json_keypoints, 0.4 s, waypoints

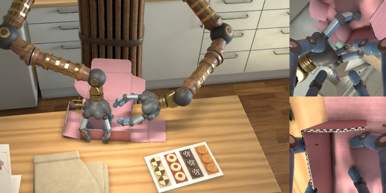R 621 14 877, 25 1 -97, -71 68 -17, 82, tips 0 -52 179, 49 -3 177, -2 49 177, -52 -1 179. L 601 122 1003, 4 -92 -40, -1 40 -92, 85, tips 0 56 180, 48 0 178, -1 -49 179, -49 -1 178. Base. Camera 1837 226 2365, -70 0 -71, -5 100 5
{"right": {"points": [591.7, 12.2, 993.5, 657.4, -21.2, 886.0, 585.3, 48.2, 868.4], "thumb": [0.0, -52.3, 178.6], "index": [49.0, -2.9, 176.7], "middle": [-1.6, 48.9, 176.7], "ring": [-51.6, -0.5, 178.8]}, "left": {"points": [596.5, 232.1, 1050.7, 600.3, 143.1, 954.6, 601.3, 101.1, 1050.8], "thumb": [0.0, 55.9, 180.1], "index": [48.5, -0.1, 178.5], "middle": [-0.6, -48.7, 178.8], "ring": [-49.0, -0.6, 178.5]}, "base": [0.0, 0.0, 0.000]}

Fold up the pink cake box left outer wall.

{"right": {"points": [591.7, 11.6, 982.3, 657.7, -20.6, 875.6, 588.9, 46.2, 857.5], "thumb": [0.0, -48.0, 177.6], "index": [45.9, 0.3, 177.3], "middle": [0.2, 46.0, 177.3], "ring": [-44.6, -0.5, 177.3]}, "left": {"points": [507.0, 234.5, 1065.4, 510.4, 148.8, 968.0, 511.9, 105.2, 1056.5], "thumb": [0.0, 49.2, 179.1], "index": [48.6, -0.2, 178.4], "middle": [-1.0, -49.4, 179.3], "ring": [-49.3, -0.3, 179.0]}, "base": [0.2, 0.1, 0.000]}
